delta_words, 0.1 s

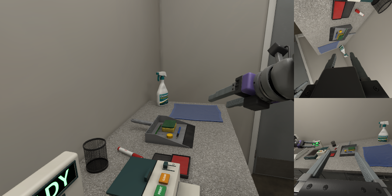R 592 74 760, -98 20 3, 10 35 93, 80. L 201 135 447, -24 45 86, -93 -37 -6, 45. Camera 405, -1 25 97, 100 4 0

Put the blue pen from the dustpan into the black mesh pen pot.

R right 0 L left 13 down 24 away 47 tipnear 5 cw 2 tipright 2 close 10
